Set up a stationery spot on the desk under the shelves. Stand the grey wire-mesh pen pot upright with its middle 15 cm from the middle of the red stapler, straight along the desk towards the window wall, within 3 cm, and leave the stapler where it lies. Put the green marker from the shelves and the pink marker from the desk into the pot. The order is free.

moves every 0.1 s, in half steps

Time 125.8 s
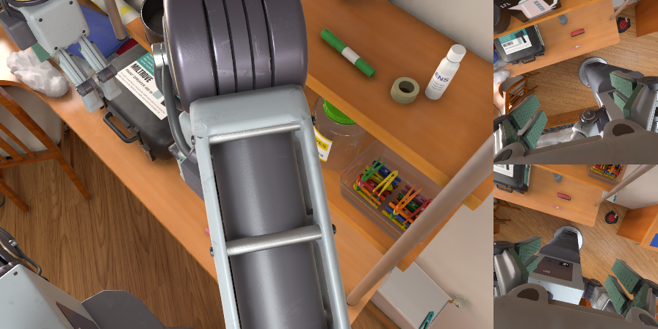C561 R498606299500600500569500427112e510597211 L441617352501600500570499428112e353606335

R499498496500500500460 L499498496
R506500506503508503460
R517504525507520509460e525512519
R530506542512532515460e535516523
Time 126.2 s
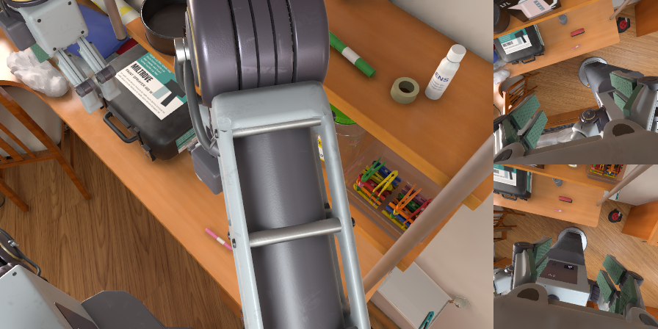C561 R501607303495600503561506421078e513598212 L441617352501600500570499428112e353606335

R543506553515540518476e530514519
R551506560519548524500e525512513
R553506561521552526500e531518509
R550506557522554529500e544526507
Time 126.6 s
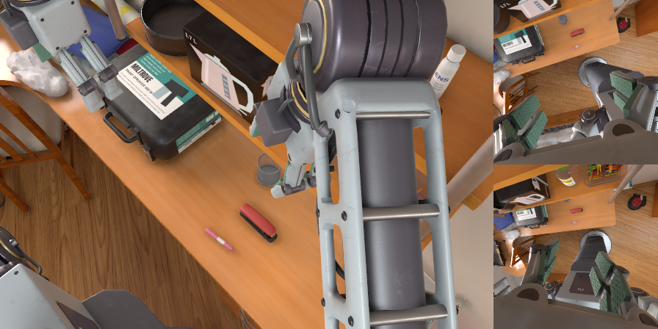C561 R512609317482596521525525407065e519601216 L442617352501600500570499428112e353606336

R547510559522554529500
R547514561522556529500
R545516560524554529500e545528492
R542520561523554531500
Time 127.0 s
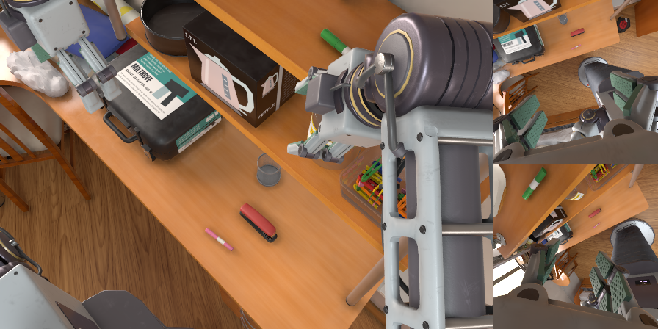C561 R522613331475586545479540411065e528606215 L441617352501600500570499428112e353606335

R542522563522554533500
R539520564522554533500
R537520564522554533500
R537520566521552532500
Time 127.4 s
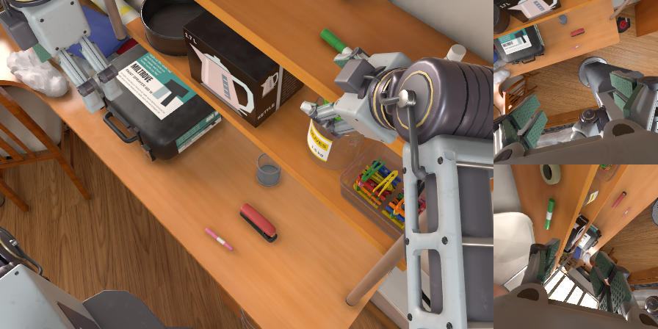C561 R531618346478571566436541435065e533610213 L442617352501600500570499428112e353606335

R538518566520552534500e514512507
R538518568521550537500
R540522567521548537500
R538524562519544536500
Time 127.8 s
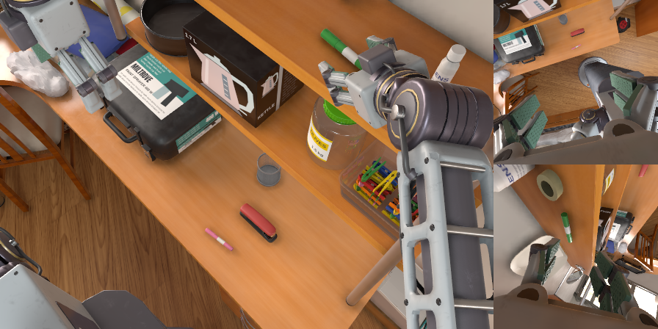C561 R540623361488556582409526469065e535612215 L441617352501600500570499428112e353606335

R537524553516540533500
R534526543516534529500
R532528536512528525500
R527526526510522520500
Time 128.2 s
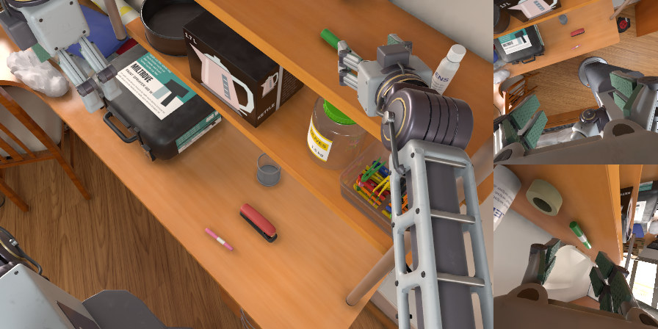C561 R548630371497547588400507493065e534612220 L441617352501600500570499428112e353606335

R523524520509516516500
R515514512507510511500
hold
hold
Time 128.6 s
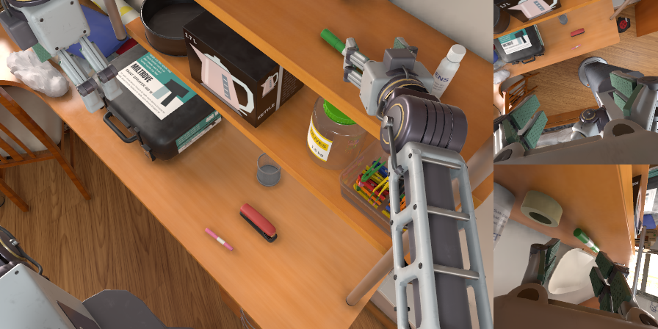C561 R551633374500543590400500500065e534612222 L441617352501600500570499428112e353606335

R498496495
hold
hold
hold
R498496495
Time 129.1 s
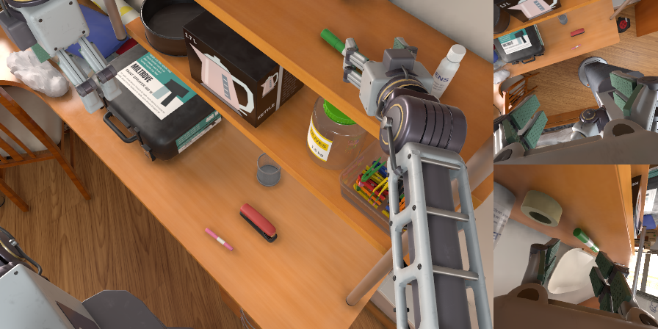C561 R551633374500543590400500500065e534612222 L441617352501600500570499428112e353606335

hold
hold
R498496495
hold
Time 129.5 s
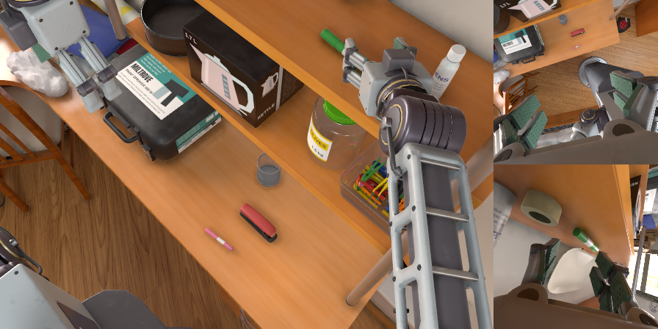C561 R551633374500543590400500500065e534612221 L441617352501600500570499428112e353606335

R499496496500500500493
R500500500497500501500
R499502504496500501500
R497504508496500501500
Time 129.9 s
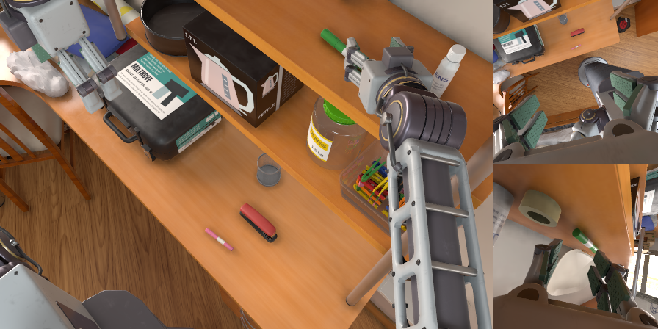C561 R551633375500545589400500499058e534612223 L441617352501600500570499428112e353606335

R498504506494502500500
R498504506494502500500
R496502505496500501500
R497502503496500501500
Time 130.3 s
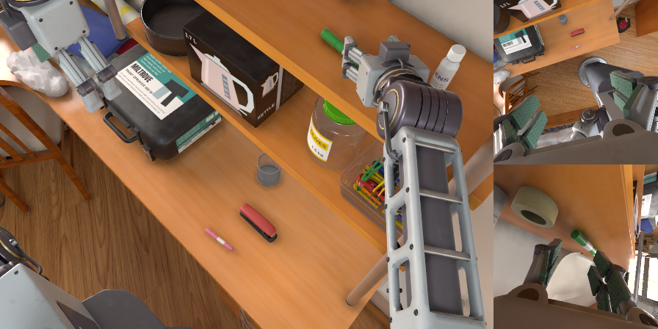C561 R550635377500549587400499500058e532612226 L441617352501600500570499428112e353606335

R499502504494500500500 L499496496
R500502506
R498504506496500499500
R499504504494500500500
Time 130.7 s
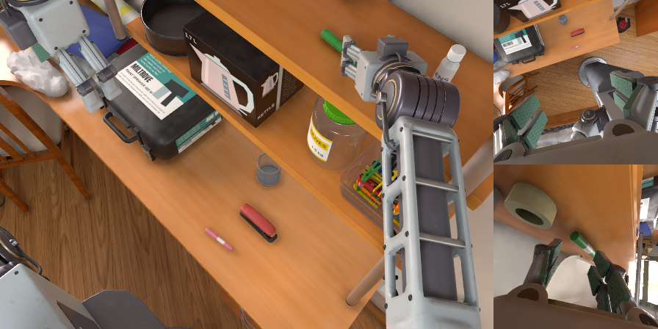C561 R550636379500553585400500500058e531612229 L441617352501600500570499428112e353606335

R499502504494500500500e504512520
R497504501e507512515
R501508498
R499508496
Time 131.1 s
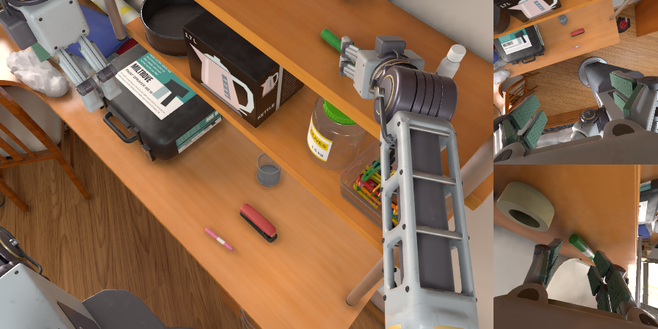C561 R550638380500555584400500500058e532613231 L441617352501600500570499428112e353606335

R499508496
R499506496
R499508496
R499508496
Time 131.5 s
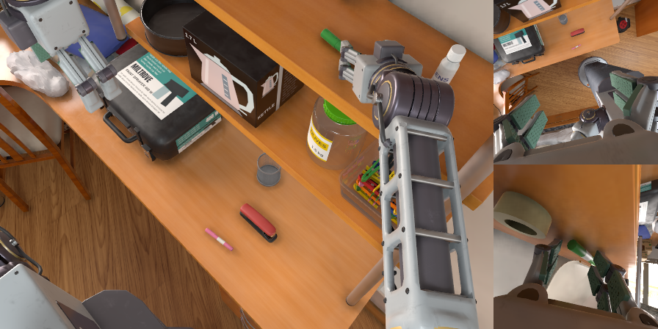C561 R550640380500554584400500500058e532613231 L441616352501600500570499428112e353606335

R499498496
hold
hold
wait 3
R499498496500500500460
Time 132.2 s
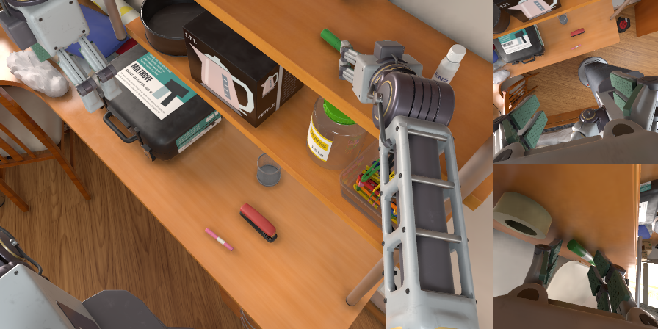C561 R550640380500555584400500500058e532613231 L441617352501600500570499428112e353606335

R499498496500500500460
R499498496500500500460
R501498496501500498460
R501500498500500500490
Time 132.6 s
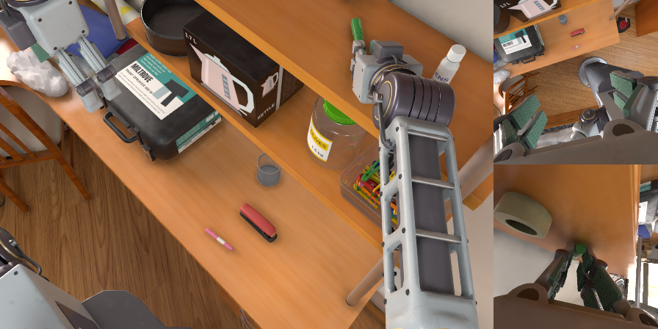C561 R550640380500554584400500500016e532613231 L441617352501600500570499428112e353606335

R499498497500500500492
R499498497500500500492
R499492497500500500492
R499484497
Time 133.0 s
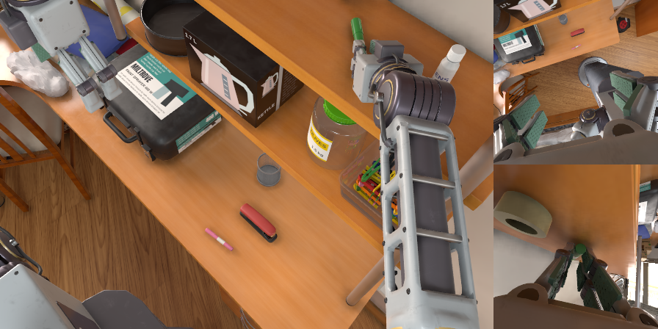C561 R550639380500555584400499500016e532613231 L441617352501600500570499428112e353606335

R499470491
R498460482
R498466480
hold
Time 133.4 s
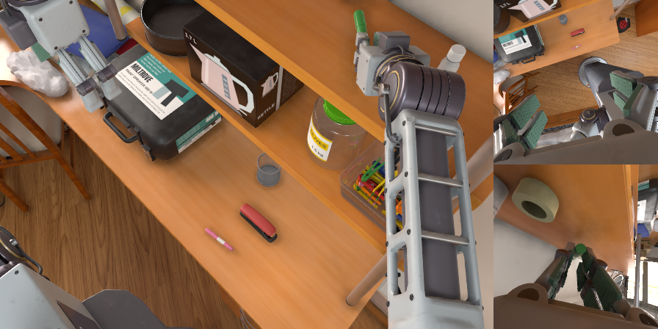C561 R550633377500555584400499500016e531612230 L441617352501600500570499428112e353606335

hold
hold
hold
hold
